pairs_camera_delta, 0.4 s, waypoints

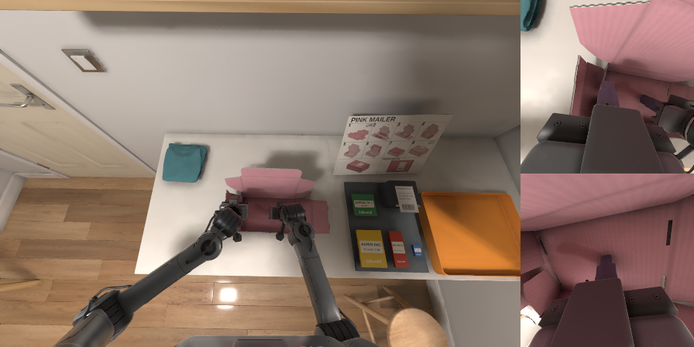R 62 181 912, -25 18 95, 97 11 23, 0. L -85 115 808, 6 -15 99, 100 2 -6, 0. Base. Head 0 69. Camera 932, 0 -36 -93

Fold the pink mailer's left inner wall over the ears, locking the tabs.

R: position x=+4 y=+11 z=+12 rotation rx=-0.2 ry=+0.8 rz=-0.1 | L: position x=-49 y=+0 z=-37 rotation rx=+0.3 ry=+12.4 rz=-4.9 grip=+51 | base forward=+0 left=+0 turn_left=+0.0
